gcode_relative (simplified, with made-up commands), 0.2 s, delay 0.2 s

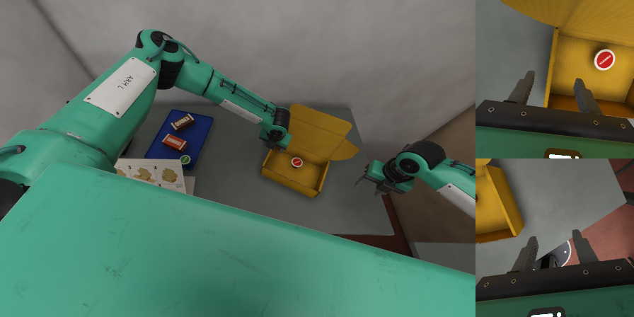R 464 -345 197, 1 1 -100, -24 -97 -1, 55. L 585 -7 134, 20 -4 -98, -22 -97 0, 63. Base. Camera 120 16 816, 47 14 -87, 27 -96 0

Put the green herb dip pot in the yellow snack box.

T2 G91 G1 X-4.1 Y56.3 Z1.3 A0.4 B0.2 C-13.9 S72.4
